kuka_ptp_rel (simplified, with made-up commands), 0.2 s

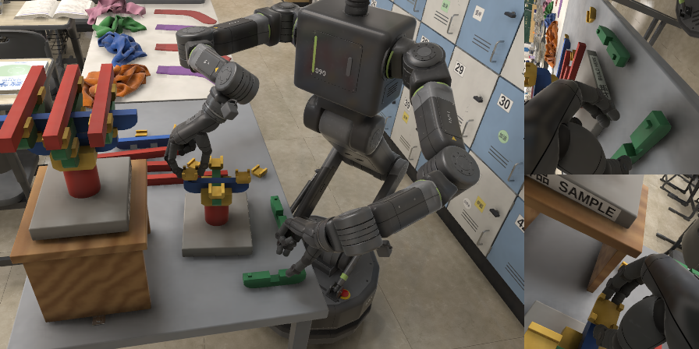R joints 92 10 -82 79 49 -101 109, 598 -29 974, 12 12 -99, 72 -70 0, 29, tips 15 24 124, 24 68 125, 7 68 125, -10 43 56, -22 41 51. L joints 67 39 -54 59 109 -88 -126, 572 241 865, 39 -32 -87, 63 78 0, 43, tips 15 -18 124, 24 -76 125, 6 -76 125, -10 -40 66, -21 -39 60. Torso joints 259. Base. Camera 1124 593 1571, -63 -50 -60, -65 76 5

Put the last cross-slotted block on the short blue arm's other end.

R: PTP_REL {A1 -0.18, A2 0.39, A3 -0.87, A4 1.27, A5 -1.12, A6 0.34, A7 -0.03}
R: GRIP(14.7)
L: GRIP(42.9)
